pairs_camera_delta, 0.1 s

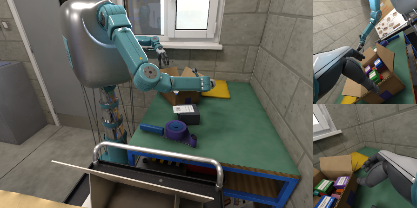R 271 -103 1019, -23 12 97, 95 -17 25, 30, tips 15 24 124, 22 69 126, 4 69 125. L 51 -292 1274, 19 97 12, -35 -5 94, 96, tips 15 12 123, 21 -103 125, 4 -106 126. Base. Camera 1409, -3 -87 -49

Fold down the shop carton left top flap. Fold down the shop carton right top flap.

R: position x=-7 y=+1 z=+20 rotation rx=+0.0 ry=+0.1 rz=+0.0 grip=+1 thumb thumb_x=+0 thumb_y=+0 thumb_z=+0 index index_x=+0 index_y=+0 index_z=+0 middle middle_x=+0 middle_y=+0 middle_z=+0 | L: position x=+7 y=+24 z=-4 rotation rx=+0.1 ry=-0.1 rz=-0.1 grip=-1 thumb thumb_x=+0 thumb_y=+1 thumb_z=+0 index index_x=+0 index_y=-3 index_z=-1 middle middle_x=+0 middle_y=+0 middle_z=+0
